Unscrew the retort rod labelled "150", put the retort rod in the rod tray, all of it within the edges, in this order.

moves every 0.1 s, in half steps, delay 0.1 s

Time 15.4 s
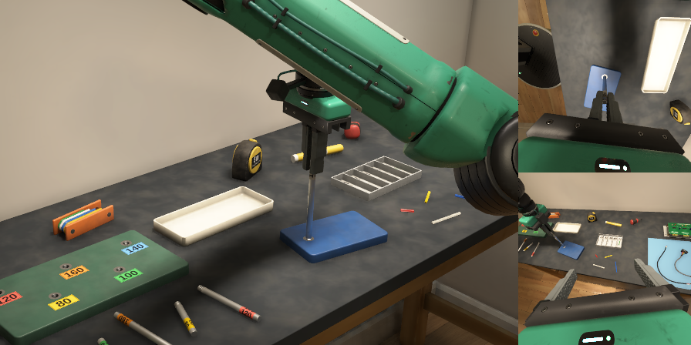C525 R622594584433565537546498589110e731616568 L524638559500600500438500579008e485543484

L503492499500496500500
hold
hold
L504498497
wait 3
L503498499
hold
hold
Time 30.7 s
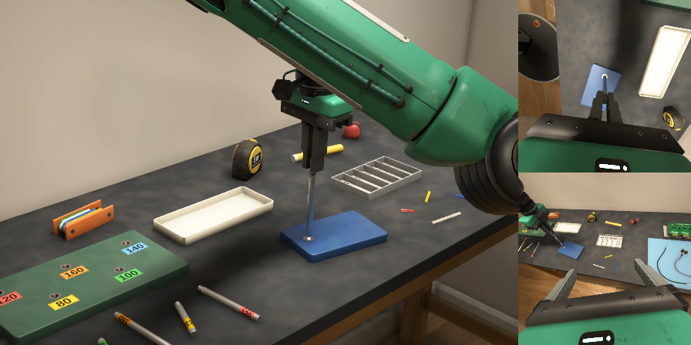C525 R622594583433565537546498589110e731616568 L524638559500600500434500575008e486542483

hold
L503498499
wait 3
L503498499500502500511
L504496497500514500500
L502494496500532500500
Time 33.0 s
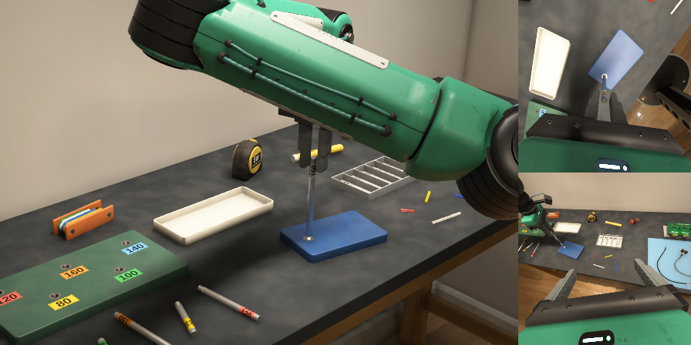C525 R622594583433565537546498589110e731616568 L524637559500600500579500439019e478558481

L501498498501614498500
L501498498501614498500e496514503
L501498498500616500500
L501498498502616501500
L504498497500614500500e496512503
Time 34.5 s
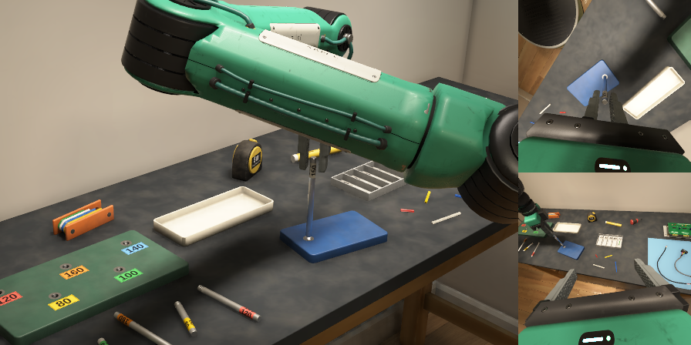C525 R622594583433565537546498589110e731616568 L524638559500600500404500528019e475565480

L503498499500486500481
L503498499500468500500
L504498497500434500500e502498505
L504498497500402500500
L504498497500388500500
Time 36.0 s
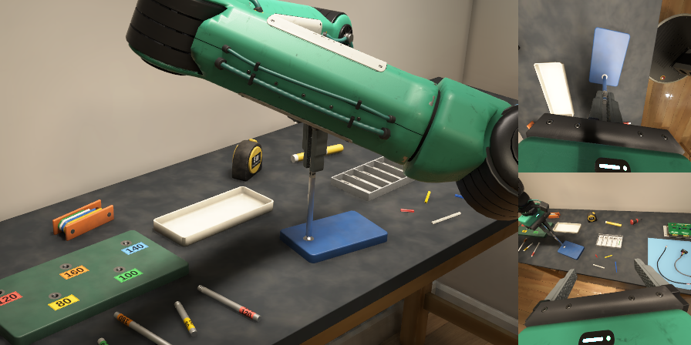C525 R622594584433565537546498589110e731616568 L524637559500600500560500420008e477559481

L502494496500384500500
L502494496500384500500e508486506
L504494497500386500500
L504494497500386500500
L504494497500384500500e510480510
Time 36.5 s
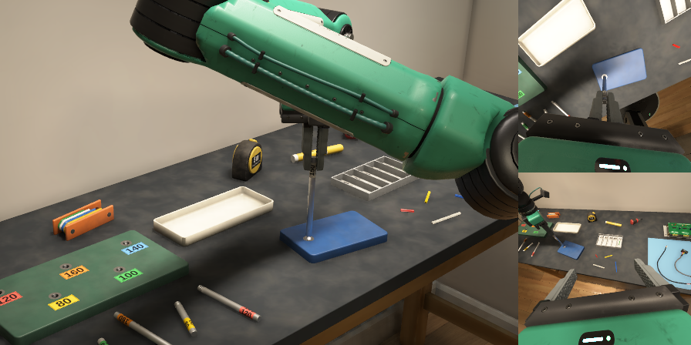C525 R622594584433565537546498589110e731616568 L524637559500600500599500515008e479556481

L504492497500384500500
L504492497500386500500
L504492497498386499500e511478508
L504492497498384499500e511480508
L503492499500386500500e514476508
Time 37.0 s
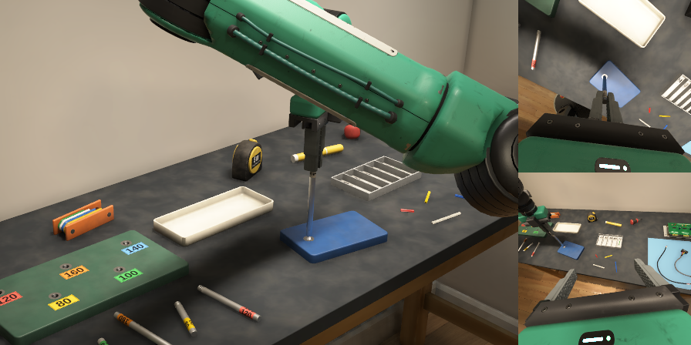C525 R622594584433565537546498589110e731616568 L524637559500600500533500594008e481550482

L503492499500386500500e516472508
L503492499500384500500e518468509
L503492499500392500500e519470510
L503492499500432500500
hold
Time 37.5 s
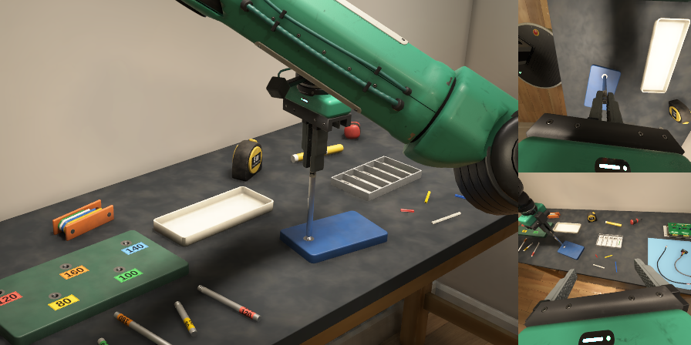C525 R622594584433565537546498589110e731616568 L524637558500600500438500578008e485543483

hold
hold
L504498497
hold
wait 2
L503498499
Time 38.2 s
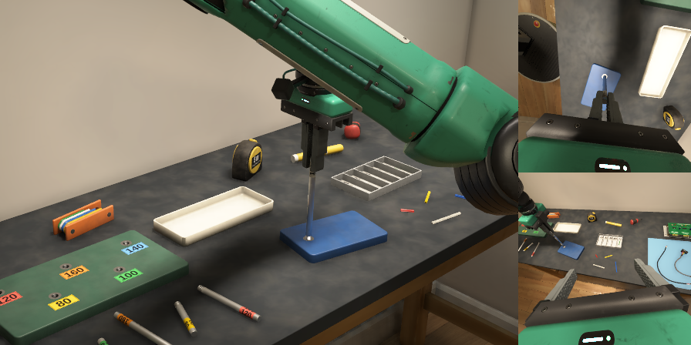C525 R622594583433565537546498589110e731616568 L523637559500600500435500576008e485542483

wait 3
L503498499500502500511
L504496497500514500500
L504494497500532500500
L502494496500566500500
L500498496500596500500
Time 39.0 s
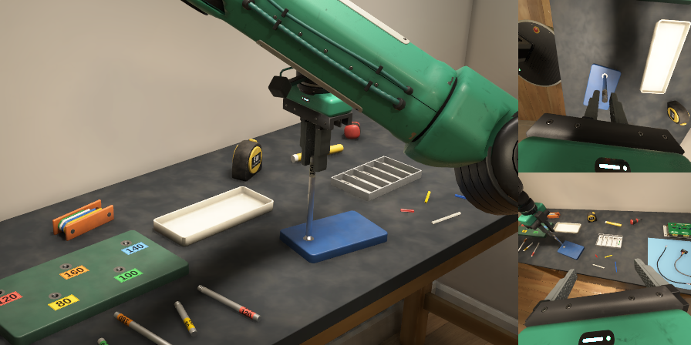C525 R622594584433565537546498589110e731616568 L524637559500600500444500583019e485543483

L500500496500612500500e484530500
L501498498500614500500
L503498499502614501500
L503498499502614501500e488526501
L502498496500616500500
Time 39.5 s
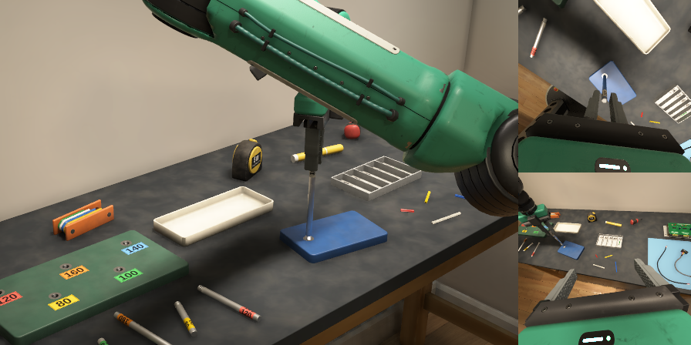C525 R622594584433565537546498589110e731616568 L524637559500600500539500592019e481549482

L501498498500616500500
L501498498502614501500
L501498498502614501500e494520503
L504498497500614500500
L502500496500614500500
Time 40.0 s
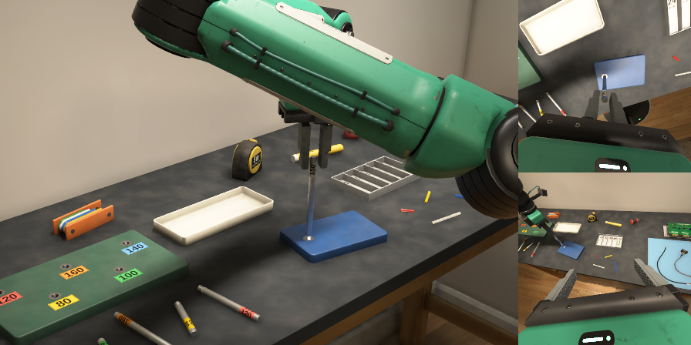C525 R622594584433565537546498589110e731616568 L524637559500600500600500510019e479555481

L501498498500614500500e495516504
L501498498500616500500
L503498499500616500500
L504498497500614500500e496512503
L504500497500614500500
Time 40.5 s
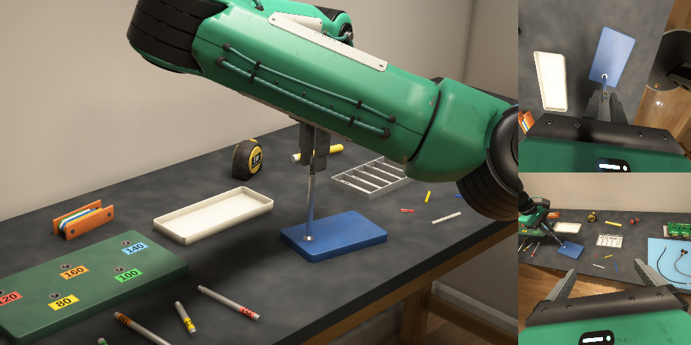C525 R622594584433565537546498589110e731616568 L524637559500600500556500417019e477559481

L501500498500616500500
L501498498500616500500
L501498498500614500500e495514502
L501498498500614500500
L501498498500616500500
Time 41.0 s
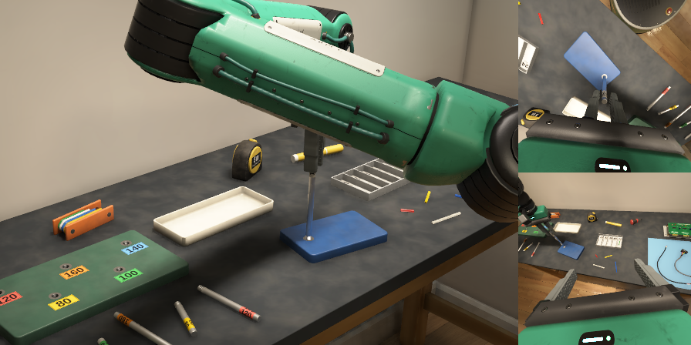C525 R622594584433565537546498589110e731616568 L524637559500600500454500411019e476562481

L504498497500616500500
L504498497500614500500e499510506
L503498499500614500500
L501498498500606500500
L501498498500568500500
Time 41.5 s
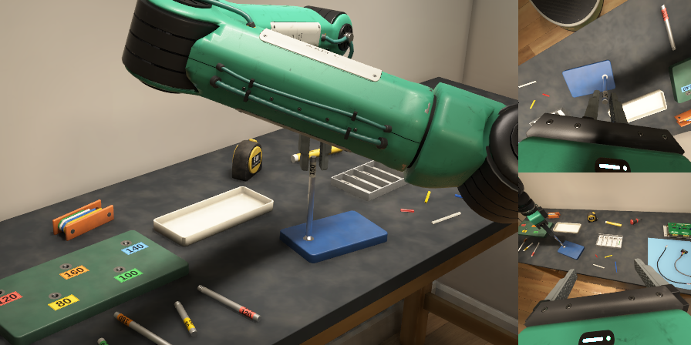C525 R622594583433565537546498589110e731616568 L524637559500600500400500498019e475565481

hold
L503498499500504500500
hold
hold
L502496496500486500480
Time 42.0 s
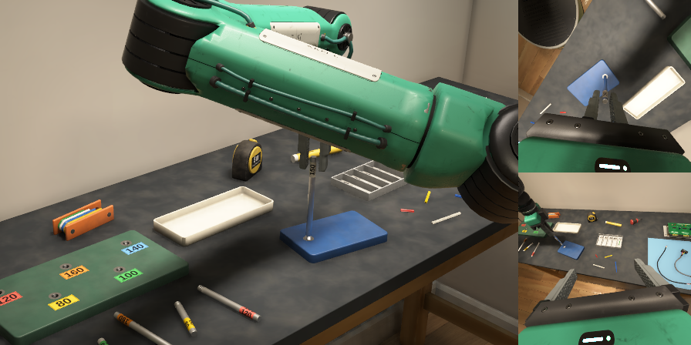C525 R622594584433565537546498589110e731616568 L524637559500600500404501528019e475565481

L502496496500466500500
L501498498500432500500e502500505
L503498499500402500500
L504498497500388500500
L504498497500386500500e503492504
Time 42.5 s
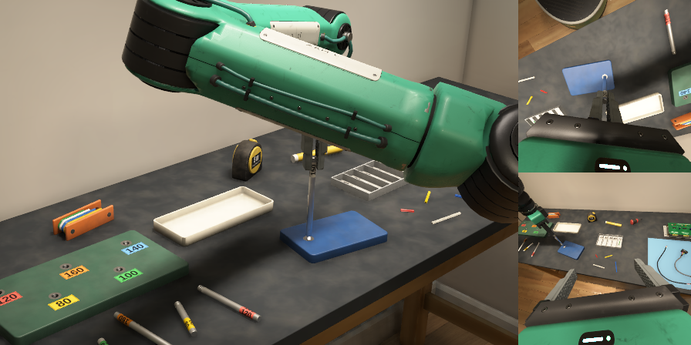C525 R622594583433565537546498589110e731616568 L524637559501600500404500471008e476564481

L501498498500386500500
L501498498500386500500
L503496499500384500500e504490505
L504496497500384500500
L501496498500386500500
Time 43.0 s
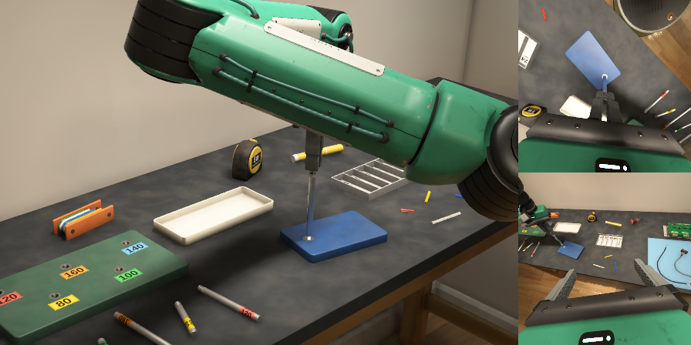C525 R622594584433565537546498589110e731616568 L524637559500600500480500402008e476562481

L501496498500386500500e504490505
L504496497500384500500
L502496496500384500500
L501496498500386500500e507486508
L504494497500386500500
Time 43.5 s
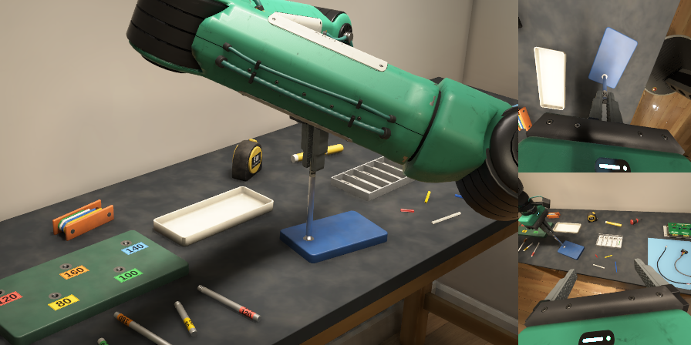C525 R622594584433565537546498589110e731616568 L524637559500600500576500436008e477559480

L504494497500384500500
L504494497500384500500e509484509
L502494496500386500500
L501494498498386499500
L503494499498384499500e512478511
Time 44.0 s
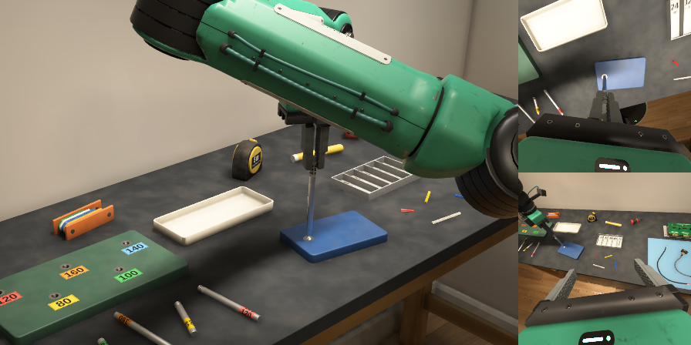C525 R622594584433565537546498589110e731616568 L524637559500600501593500536008e479555481

L504494497500384500500
L504492497500386500500e512478507
L503492499500386500500e513478509
L503492499500384500500e515474510
L503492499500384500500e516472508
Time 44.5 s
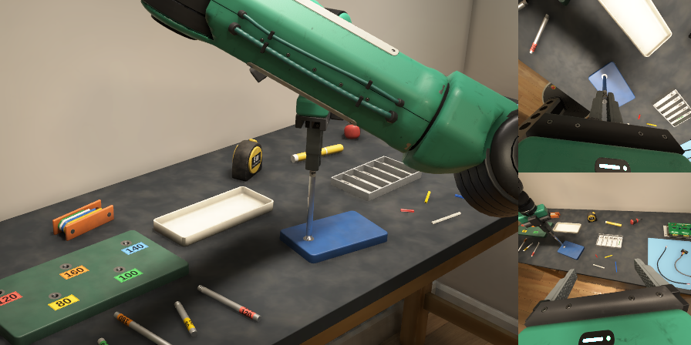C525 R622594584433565536546498589110e731616568 L524637559500600500512500599008e482549482

L504492497500384500500e518470509
L503492499500394500500e518470509
L503492499500434500500
L503492499500476500500
hold
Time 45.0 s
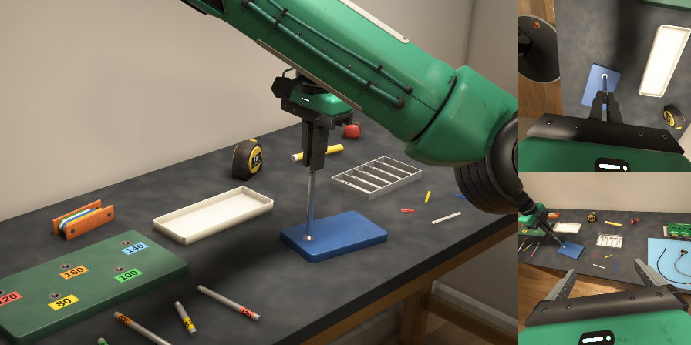C525 R622594584433565537546498589110e731616568 L524637559500600500435500576008e485543483

hold
L504498497
hold
hold
hold
L503498499
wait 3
L504496497500514500511
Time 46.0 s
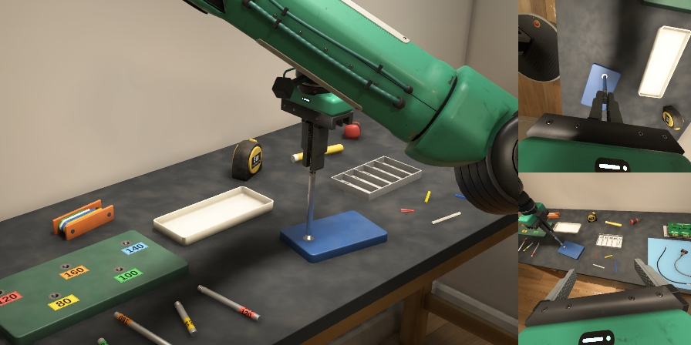C525 R622594583433565537546498589110e731616568 L523637559500600500434500575008e485542483

L504494497500532500500
L504492497500566500500
L502496496500598500500
L500500496500612500500e484532500
L499500497500614500500
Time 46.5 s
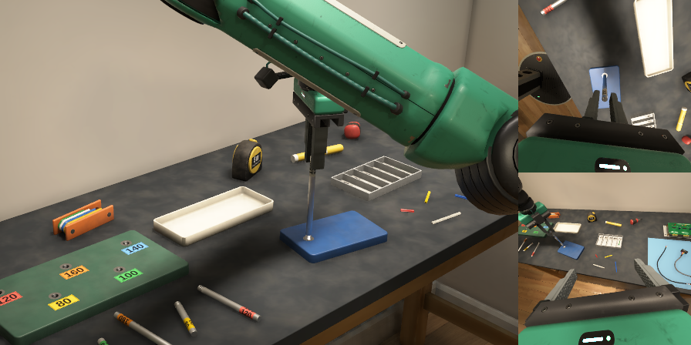C525 R622594584433565537546498589110e731616568 L524636559500600500486500599019e484545482

L501500498500614500500
L503498499502616501500e491524504
L504498497502616501500
L502498496500614500500
L501498498500614500500e492520502
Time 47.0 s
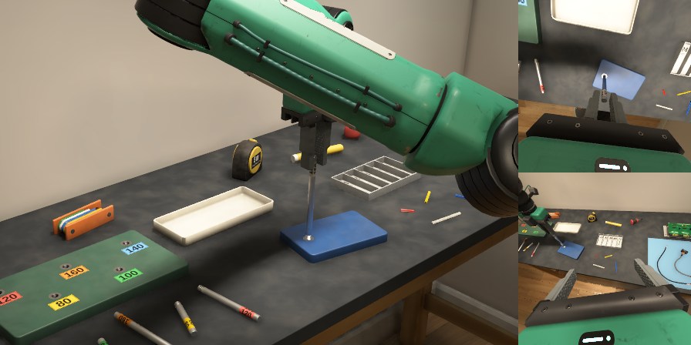C525 R622594584433565537546498589110e731616568 L524636559500600500580500559019e480552481

L501498498500614500500
L502500496500614500500
L503498499500616500500e494516503
L503498499500616500500
L501500498500616500500
